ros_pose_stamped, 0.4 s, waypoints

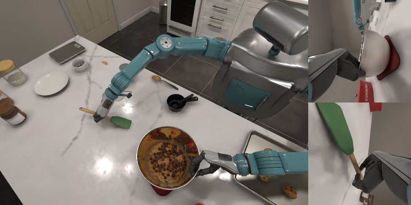R 744 -554 45, 31 -63 -71, 89 45 0, 4, tips 18 33 107, 18 60 108, 7 44 63. L 713 -31 112, 66 -29 -69, -3 91 -41, 0, tips 17 -40 124, 21 -50 125, 7 -53 125. Camera 889 -54 710, -45 -38 -81, -60 80 -3
right_pose: {position: {x: 0.7437, y: -0.5541, z: 0.0446}, orientation: {x: 0.485, y: 0.786, z: -0.203, w: 0.325}}
right_gripper: {position: 0.0041}
right_thumb: {thumb_x: 0.0183, thumb_y: 0.0325, thumb_z: 0.1065}
right_index: {index_x: 0.0181, index_y: 0.0597, index_z: 0.1082}
right_middle: {middle_x: 0.0067, middle_y: 0.0437, middle_z: 0.0635}
left_pose: {position: {x: 0.7128, y: -0.0307, z: 0.1123}, orientation: {x: -0.089, y: 0.916, z: -0.189, w: 0.343}}
left_gripper: {position: 0.0000}
left_thumb: {thumb_x: 0.0168, thumb_y: -0.0403, thumb_z: 0.1237}
left_index: {index_x: 0.0212, index_y: -0.0503, index_z: 0.1253}
left_middle: {middle_x: 0.0074, middle_y: -0.0534, middle_z: 0.1247}

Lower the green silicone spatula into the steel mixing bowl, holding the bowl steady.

right_pose: {position: {x: 0.7339, y: -0.5481, z: 0.1121}, orientation: {x: 0.487, y: 0.787, z: -0.199, w: 0.321}}
right_gripper: {position: 0.0000}
right_thumb: {thumb_x: 0.0183, thumb_y: 0.0348, thumb_z: 0.1051}
right_index: {index_x: 0.0191, index_y: 0.0545, index_z: 0.1059}
right_middle: {middle_x: 0.0067, middle_y: 0.0445, middle_z: 0.0630}
left_pose: {position: {x: 0.7127, y: -0.0309, z: 0.1122}, orientation: {x: -0.090, y: 0.916, z: -0.190, w: 0.342}}
left_thumb: {thumb_x: 0.0277, thumb_y: -0.0763, thumb_z: 0.1027}
left_index: {index_x: 0.0187, index_y: -0.0279, index_z: 0.1131}
left_middle: {middle_x: 0.0053, middle_y: -0.0386, middle_z: 0.1158}
